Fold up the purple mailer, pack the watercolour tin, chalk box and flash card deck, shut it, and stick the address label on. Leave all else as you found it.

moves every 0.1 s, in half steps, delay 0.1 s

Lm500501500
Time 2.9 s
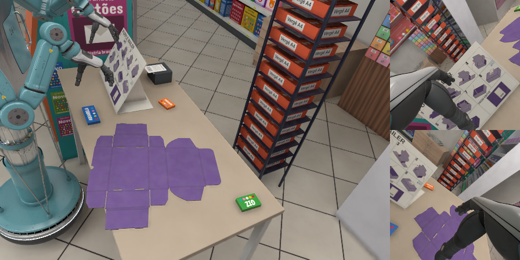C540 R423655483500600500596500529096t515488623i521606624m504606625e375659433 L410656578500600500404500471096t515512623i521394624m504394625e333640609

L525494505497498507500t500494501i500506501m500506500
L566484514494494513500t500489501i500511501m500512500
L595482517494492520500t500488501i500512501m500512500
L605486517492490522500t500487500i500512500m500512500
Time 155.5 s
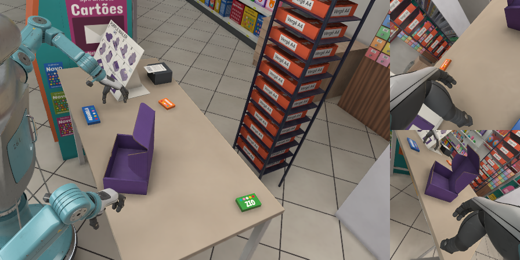C540 R457696370500600500554500584062t515508624i521585625m504585625e397685313 L428713539500600499405500470082t515502625i521405626m504405626e343646566

B491478518
B486464530
B483455538
B482452540
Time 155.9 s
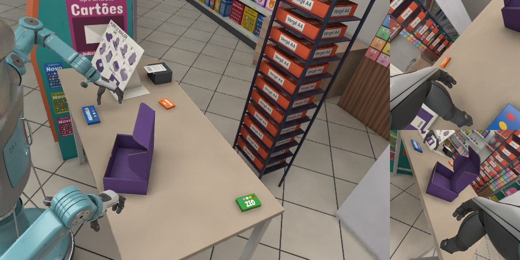C540 R458696368499600500550500587062t515508624i521585625m504585625e401685308 L420713535500600499406499465082t515502625i521405626m504405626e333646558

B483456536
B487467528
B493482516
hold
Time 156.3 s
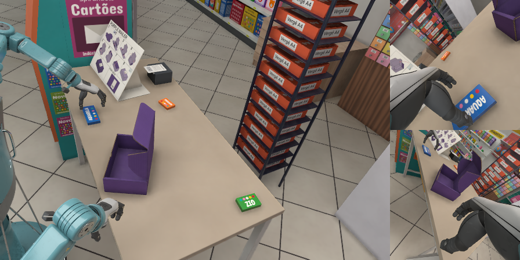C540 R459696361499600500540500592062t515508624i521585625m504585625e409685296 L404713523500600500411500455082t515502625i521405626m504405626e315646538

hold
hold
hold
hold
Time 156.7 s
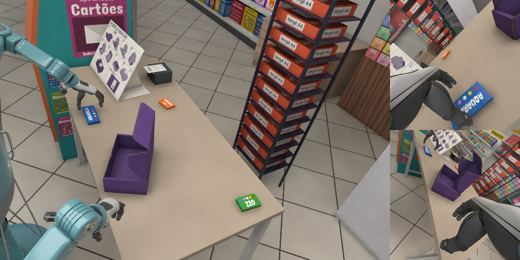C540 R460696362499600500539500592062t515508624i521585625m504585625e410685296 L403713523500600499411500454082t515502625i521405626m504405626e314646536

hold
L499520504t500499500i500501500m500502500
L495538507t500496500i500504500m500505500
L495546507
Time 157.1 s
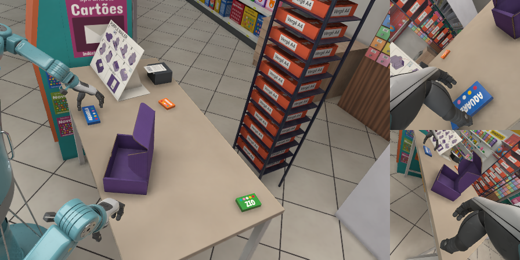C540 R460696362499600500539500592062t515508624i521585625m504585625e410685296 L403714523500600499411500454081t515502625i521405626m504405626e314646536

L497540505t500497500i500504500
L498534502t500501500i500499500m501500500
L498528498t500491500i500505500m500503499
L500516500t500499500i500501500m500501500
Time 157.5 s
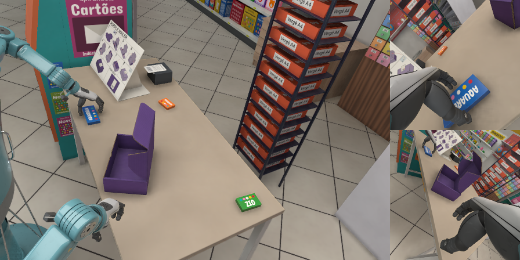C540 R460696361499600500539500592062t515508624i521585625m504585625e410685295 L402724524500600499411499454074t515498625i521409626m504410626e315649537

Lt500494500i500504500m500503500
Lt500502499i500499499m500499500
Li500499500
hold
Lt500501500
